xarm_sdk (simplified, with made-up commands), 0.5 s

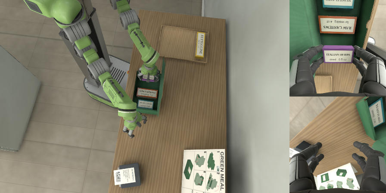R 522 -459 975, 17 -5 -98, 26 97 0, 81, tips 18 -48 146, 18 49 147, -18 48 146, -18 -48 147. L 449 -132 917, -1 0 -100, -95 -30 0, 72, tips 19 45 146, 18 -43 147, -18 -43 147, -18 46 147. Base. Camera 645 -649 2089, -13 31 -94, 91 42 1
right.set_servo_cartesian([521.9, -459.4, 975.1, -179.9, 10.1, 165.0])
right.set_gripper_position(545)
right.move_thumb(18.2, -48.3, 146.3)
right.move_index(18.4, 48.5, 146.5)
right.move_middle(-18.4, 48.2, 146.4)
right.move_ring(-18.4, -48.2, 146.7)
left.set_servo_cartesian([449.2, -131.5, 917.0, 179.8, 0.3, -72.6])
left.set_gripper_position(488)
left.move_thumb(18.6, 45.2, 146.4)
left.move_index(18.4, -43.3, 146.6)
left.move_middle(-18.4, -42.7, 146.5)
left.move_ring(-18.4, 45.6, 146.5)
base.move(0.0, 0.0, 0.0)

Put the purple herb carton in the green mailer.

right.set_servo_cartesian([522.4, -460.0, 974.2, -179.8, 10.0, 165.0])
right.set_gripper_position(547)
right.move_thumb(17.6, -48.1, 146.8)
right.move_index(18.4, 48.2, 146.6)
right.move_middle(-18.4, 47.9, 146.4)
right.move_ring(-18.4, -48.5, 146.7)
left.set_servo_cartesian([450.6, -131.7, 854.3, 180.2, -0.4, -72.5])
left.set_gripper_position(388)
left.move_thumb(18.6, 36.0, 145.7)
left.move_index(18.4, -30.1, 145.3)
left.move_middle(-18.4, -28.1, 144.7)
left.move_ring(-18.4, 30.2, 145.7)
base.move(-0.1, -0.1, 0.0)
